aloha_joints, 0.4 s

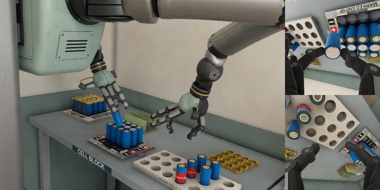R joints 94 64 -116 123 -53 0 15, 405 -215 161, 0 34 -94, -64 72 26, 47, tips 0 -33 145, 23 101 131, 0 31 147, -23 102 129. L joints 69 47 -88 137 -67 -28 56, 370 71 184, 18 -37 -91, 42 87 -27, 26, tips 0 23 145, 23 -77 145, 0 -21 146, -23 -78 145. Torso joints 893. Base. Camera -371 -715 511, 73 64 -25, 67 -74 5
[1.207, 0.828, -1.527, 2.386, -1.161, -0.482, 0.980, 0.21, 0.000, 0.023, 0.145, 0.023, -0.077, 0.145, 0.000, -0.021, 0.146, -0.023, -0.078, 0.145, 1.635, 1.116, -2.028, 2.154, -0.925, -0.001, 0.270, 0.37, 0.000, -0.033, 0.145, 0.023, 0.101, 0.131, 0.000, 0.031, 0.147, -0.023, 0.102, 0.129, 0.893, 0.000, 0.000, 0.000]

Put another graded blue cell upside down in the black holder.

[1.455, 0.437, -1.816, 2.286, -1.341, -0.472, 1.472, 0.08, 0.000, -0.002, 0.134, 0.023, -0.078, 0.145, 0.000, 0.015, 0.128, -0.023, -0.078, 0.145, 1.687, 1.046, -2.099, 2.113, -1.127, -0.112, 0.313, 0.37, 0.000, -0.033, 0.145, 0.023, 0.104, 0.128, 0.000, 0.031, 0.146, -0.023, 0.102, 0.130, 0.891, 0.000, 0.000, 0.000]
